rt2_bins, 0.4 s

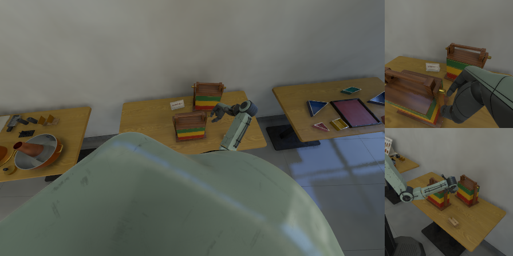R 507 256 992, -49 24 -84, 65 74 -17, 14, tips 19 33 148, 20 80 150, 8 52 89, -13 48 80. Head 43 63. Camera 76 44 1728, 34 31 -89, 68 -73 0

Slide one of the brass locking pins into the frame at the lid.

0 130 126 128 128 128 128 224 128 128 128 128 128 128 128 128 128 128 128 128 128 128
